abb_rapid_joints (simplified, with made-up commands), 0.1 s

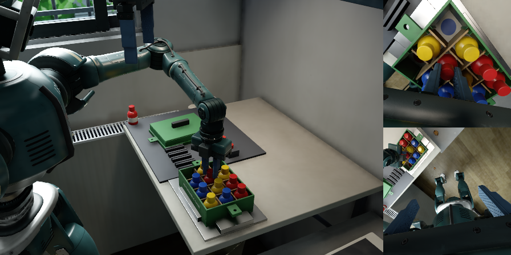R joints 158 6 -118 67 -23 107 -128, 352 -25 1410, 0 0 -100, 0 -100 0, 110. L joints 95 47 -109 100 90 -74 -63, 466 228 950, 0 0 -100, 90 -43 0, 23. Torso joints 455. Base. Camera 529 -637 1597, -12 86 -49, 99 13 -1
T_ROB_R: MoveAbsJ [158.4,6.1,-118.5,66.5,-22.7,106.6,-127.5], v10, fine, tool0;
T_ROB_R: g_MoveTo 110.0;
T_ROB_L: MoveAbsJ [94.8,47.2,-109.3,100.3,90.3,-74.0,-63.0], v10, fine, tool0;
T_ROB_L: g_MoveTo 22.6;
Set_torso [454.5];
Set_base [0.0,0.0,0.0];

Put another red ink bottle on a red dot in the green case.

T_ROB_R: MoveAbsJ [158.3,6.0,-118.5,66.5,-22.8,106.6,-127.5], v10, fine, tool0;
T_ROB_L: MoveAbsJ [94.5,47.1,-109.4,100.2,90.1,-73.8,-63.0], v20, fine, tool0;
T_ROB_L: g_MoveTo 16.8;
Set_base [-0.2,-0.1,0.0];
